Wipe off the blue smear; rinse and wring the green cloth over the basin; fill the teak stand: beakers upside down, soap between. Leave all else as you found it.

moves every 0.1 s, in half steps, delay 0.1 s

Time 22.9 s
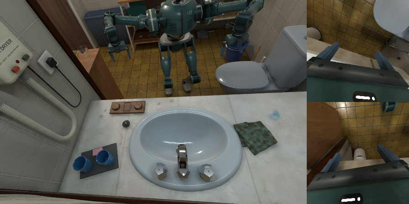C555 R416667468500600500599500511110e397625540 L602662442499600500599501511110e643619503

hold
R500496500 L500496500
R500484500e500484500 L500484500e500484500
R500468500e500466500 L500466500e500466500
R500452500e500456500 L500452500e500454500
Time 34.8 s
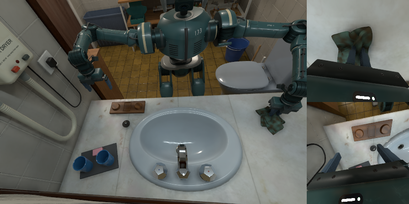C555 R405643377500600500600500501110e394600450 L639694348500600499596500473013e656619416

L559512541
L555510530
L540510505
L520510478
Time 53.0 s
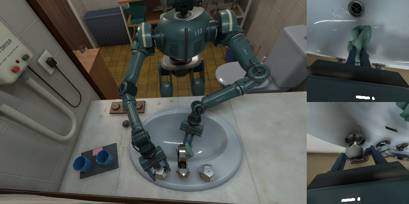C555 R482688275529581449587500549071e443647374 L517699311471572437591500458013e601636369

R498500498500530500500
R495500497500542500500
R493500497500552500500
R493500497500556500500
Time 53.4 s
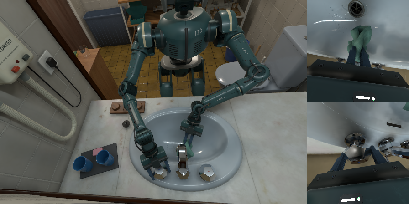C555 R481688275520581445594500535071e443648375 L517698311471572437591500458013e601636369

R492500500500558500500
R492500500500558500500e526494489
R492500502500554500500
R494500501500550500500
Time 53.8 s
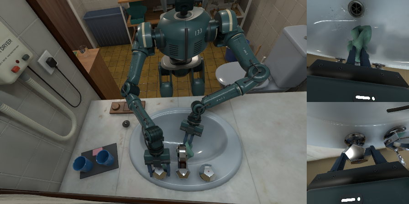C555 R480688275498581441600500498071e447648374 L517699311471572437591500458013e601636369

R496500501502540500500
R496500503502528498500
R498500502500518498500
hold
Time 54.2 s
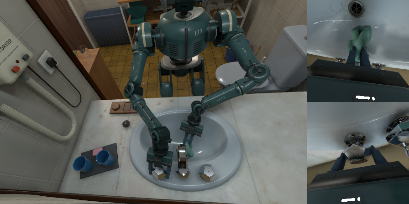C555 R479688275485581443597501476071e452647372 L517699311471572437591500458013e601636369

hold
hold
R498500502502514498500
hold
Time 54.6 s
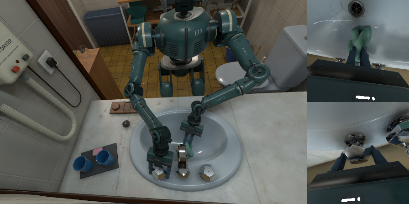C555 R479688275484580443597501475071e452648372 L517698311471572437591500458013e601636369

R498500502502514498519
hold
hold
hold
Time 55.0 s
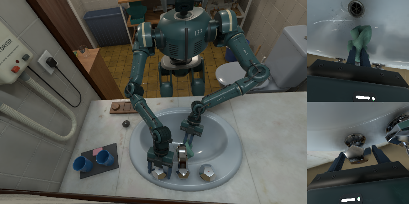C555 R479688275483581444596500472086e452647372 L518698311471572437591500458013e601636369

R500498500
R502482512
R507462527500500500520
R508442551 L504490509505500507500
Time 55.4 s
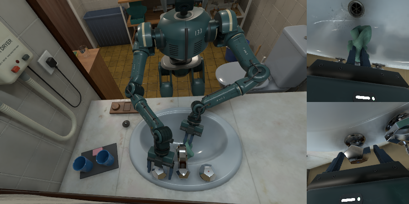C555 R479687276482581444595500469090e452647371 L518699311471572437591500458013e601636369

R506432572500496500500 L508480521515496515500
R500438584500490500500 L513468536526492528500e547482509
R496452586500486500500 L517460546536488536500
R497466580498476498500e431502534 L515456546536486536500
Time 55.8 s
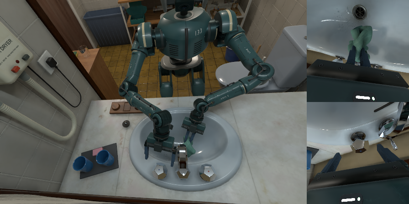C555 R481674289484581443596500473110e442648375 L519695315465575443591513462013e606635370

R504476571497466496500 L509458537532484530500
R511484557497454494500 L501466528529484523500
R517490546495446495500 L498472519523484516500
R520494541493440493500 L495474515521484514500
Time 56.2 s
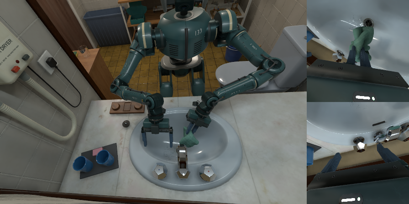C555 R482668304500580439600497495110e428649383 L521687323454578457589540478013e615632373

R520494541492438491500 L494474513521484512500
R523494542492438491500 L496476513521484512500
R523494542493438493500 L496474513521484512500
R521494543493438493500 L494474513521482512500
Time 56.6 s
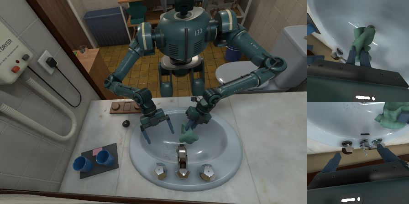C555 R486667313531575442592492539110e417649393 L520681326452580463587550494013e616631373

R519494545492438491500 L494474513521482512500
R519494547492438491500 L494476513519484513500
R519492547493438493500 L494474511519484513500
R517492546493440493500 L494474513521484512500
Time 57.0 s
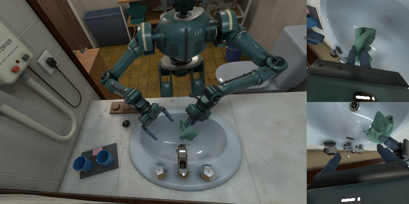C555 R490665322558570458566491575110e411648399 L519676329449580469582556511013e616630373

R515494546493442493500 L494474511519484513500e502490500
R511496537495454493500 L496482509514488509500
R509498525497468496500 L497488507509492506500
R505498513498484498500 L499494504507496503500
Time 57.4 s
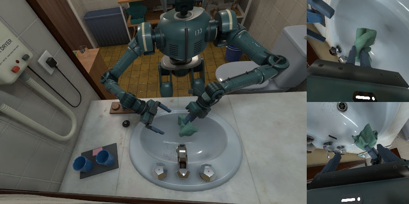C555 R493664331574565480532493595110e411649400 L518671331446580474576560526013e617629373

hold
hold
hold
hold
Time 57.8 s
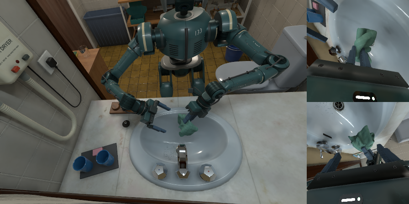C555 R494663332575564485525494597110e412650400 L518670332445580475575560528013e617629373

hold
hold
hold
hold
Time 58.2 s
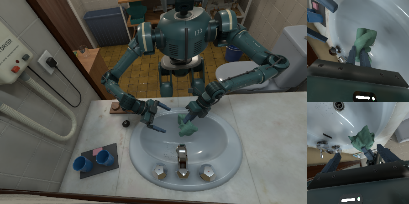C555 R494664332575564485525494597110e412650400 L518671332445580475575560528013e617629373

hold
hold
hold
hold
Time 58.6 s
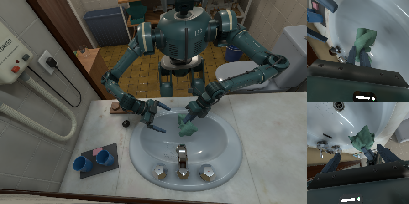C555 R494664332575564485525494597110e412650400 L518671332445580475575560528013e617629373

hold
hold
hold
hold
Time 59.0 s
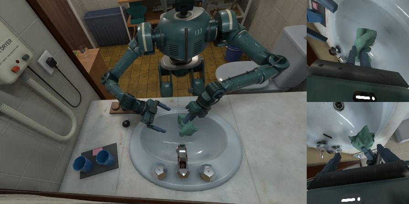C555 R494664332575564485525494597110e412650400 L518671332445580475575560528013e617629373

hold
hold
hold
hold
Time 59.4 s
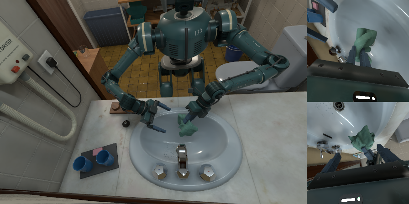C555 R494664332575564485525494597110e412650400 L518671332445580475575560528013e617629373

hold
R508508500
R520518498
R538534499
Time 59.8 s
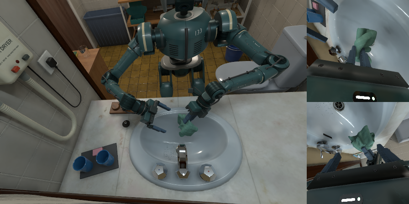C555 R494664332575564485525494597110e412650399 L518671332445580475575560528013e617629373

R552544496
R565552498
R567556497
R565556498
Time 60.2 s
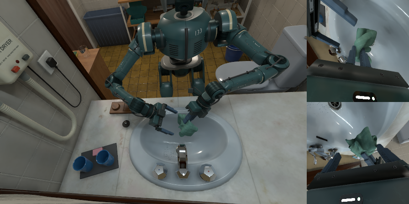C555 R505673332575564485525493597110e418655396 L518671332445580475575560528013e617629373

R558552497
R546538497e528514486
R528524499
R512510500
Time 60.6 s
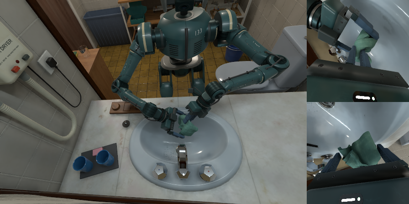C555 R517683331575564485525493597110e425660393 L518671332445580475575560528013e617629373

hold
hold
R500498500500500500460
R500498500500500500460
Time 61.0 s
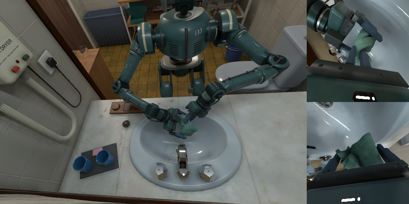C555 R518685331575564485525494597110e426661393 L518671332445580475575560528013e617629373

R500500500500500500460
R500500500500500500490
R500500500500500500490
R500500498500500500490
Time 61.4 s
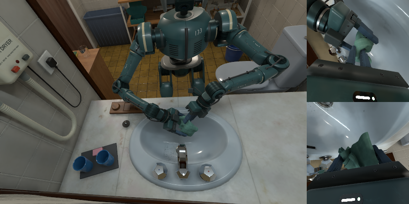C555 R518685331575564485525494597083e426661393 L518671332445580475575560528013e617629373

R500500498500500500490
R500500500500500500490
R500498500500500500490 L500498500
R500500500500500500490
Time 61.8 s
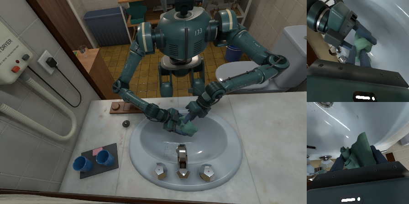C555 R518685331575564485525494597073e426661393 L518671332445580475575560528013e617629373

R500500500500500500490
R500500500500500500490
R500500500500500500490
R500500498500500500490
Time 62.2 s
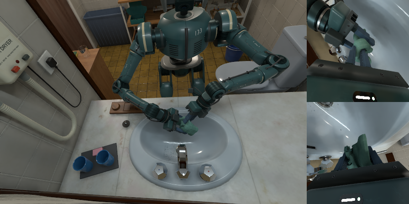C555 R518685331575564485525494597054e426661393 L518670331445580475575560528013e617629373

R500500498500500500490
R500498498500500500490
R500498498500500500490
R500498498500500500490
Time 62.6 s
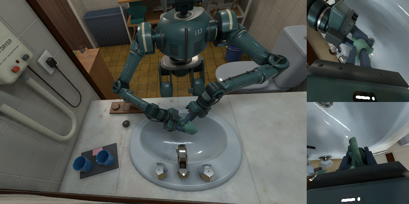C555 R518685331575564485524494597036e426661393 L518670331445580474575560529013e617629373

R500498498500500500490
R499500496502502500490
R499500496502502500490
R499500496500500500490
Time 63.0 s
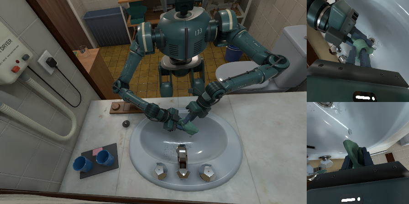C555 R519685332575564485525493597028e426661393 L518670331445580474574560529013e617629373

R498500498500500500490
R497500496500500500490
hold
hold
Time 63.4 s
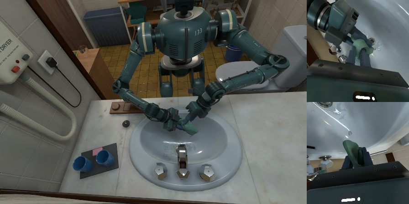C555 R518685332575564485525494597027e426661393 L518670331445580474574560529013e617629373

hold
hold
hold
hold
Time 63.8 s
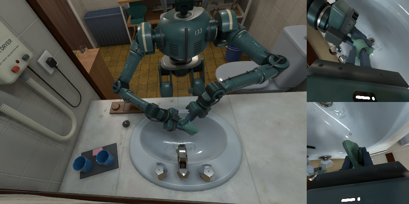C555 R518685332575564485525494597027e426661393 L518670331445580474574560529013e617629373

L499500504493512497500
L499500504484528491500
L499500506466552484500
L501500506453572479500
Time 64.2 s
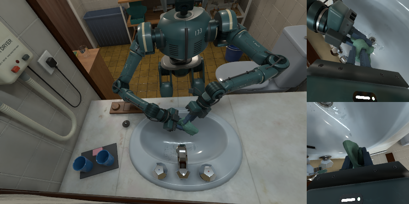C555 R518685331575564485525494597027e426661393 L518670331445580474578560519013e617628373

L501502506442586475500
L501502504439592471500e497480496
R498498498 L501502506437594468500
L503502506435596468500
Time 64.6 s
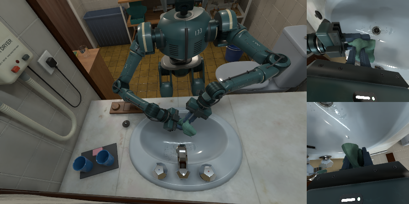C555 R519685331575564484525495597027e426661393 L517670331445579474580542456013e617626373

L503504506435596468500
L505504505435596468500
L505504505435598468500e502482500
L505506503434598466500
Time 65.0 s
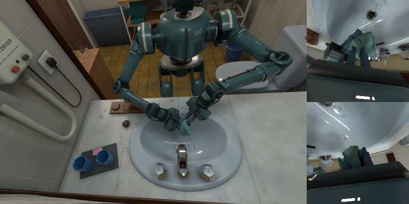C555 R519685331575564483526495596026e426661393 L517670331444579474538497408013e617624373

L504504501432596466500
L504504501433596468500
L504504499433598468500e498486498
L506504497430598467500
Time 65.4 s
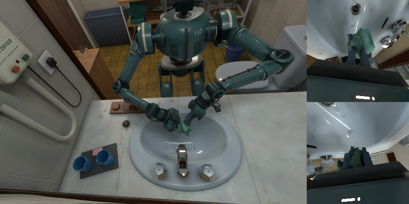C555 R519685331575564482527495596026e426661393 L517670332444579475473455415013e617621373

L506504497428598467500
L506504497428598467500
L506506497430598467500e497484496
R501496506504494499490 L504506499437590469500
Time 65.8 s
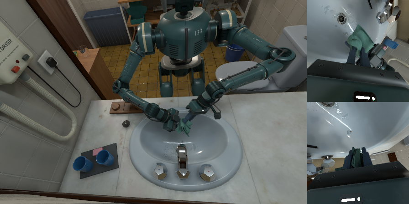C555 R518685331575564482528495596023e426661393 L517670332444579475425439474013e617619373

R501494504504494499490 L502506500450570475500
R501496504502494500490 L502508500466550482500
R501494504502496500490 L502508498480530490500
R501496506502496500491
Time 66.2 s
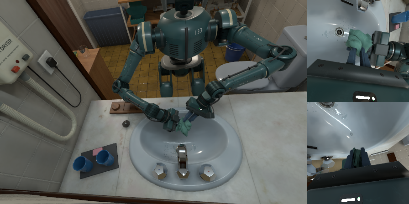C555 R518685331575564483527494596019e426661393 L518669332445579475417451529013e617617373

R501494506502494500491
hold
hold
hold
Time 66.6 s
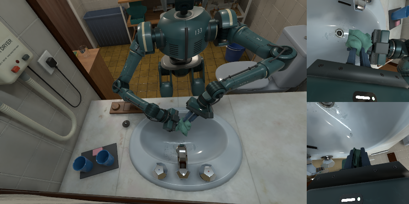C555 R518685331575564483527494596019e426661394 L517669332444579475418452533013e617617373

hold
hold
hold
hold
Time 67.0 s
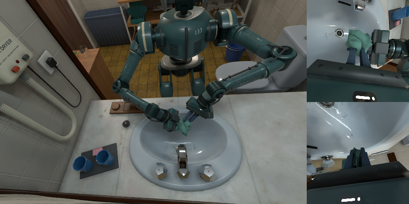C555 R518685331575564483527495596018e426661394 L517669332444579475418452532013e617617373

hold
hold
hold
hold
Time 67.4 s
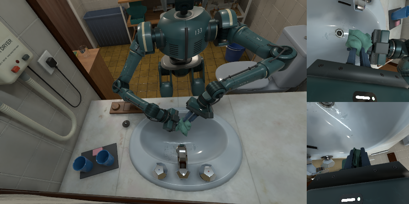C555 R518685331575564483527495596018e426661394 L517669332444579475418452533013e617617373

hold
hold
hold
hold
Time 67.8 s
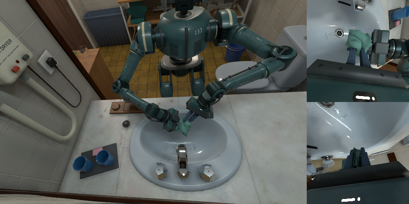C555 R518685331575564483527495596018e426661394 L517669332444579475418452533013e617617373

hold
hold
hold
hold
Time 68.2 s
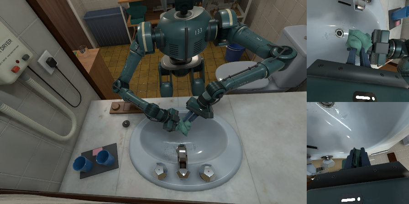C555 R518685331575564483527495596018e426661394 L518669332444579475418452533013e617617373

hold
hold
hold
L502508498500498498500
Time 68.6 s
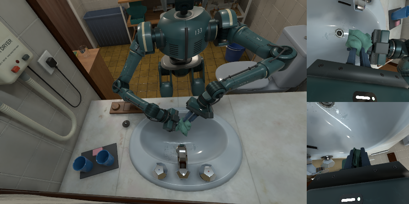C555 R518685331575564483527495596018e426661394 L518669332444579475418452533013e617617373

L502508498510484500500
L502508498524464508500
L502508498538444515500e498504498
L502508498549428521500e498504498
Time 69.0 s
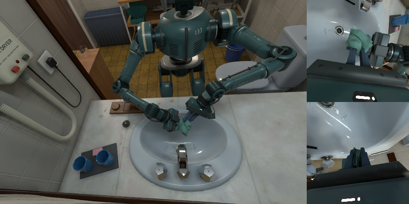C555 R518685331575564483527494596018e426661393 L517669332445579475417446515013e617618373

R503494504 L502508498555420522500
L502508498558418523500
L502508498558416525500
L502510498558420523500
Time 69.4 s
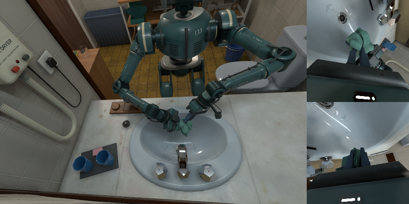C555 R518685331575565485525493597017e426661393 L517669332445579475436440451012e617619373

L500510500553426520500e493508497
L500510500540444517500e493502497
R500494500500500498540 L500508502527462511500e500502500
R500494498500500500540 L500510502515480505500e500506500
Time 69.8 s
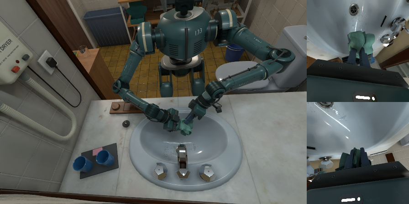C555 R518685331575565485524494597016e426661393 L518669331445579474480458412011e617620373

R500496498500502500540 L500510502
R500500500500502500539
hold
R498502500
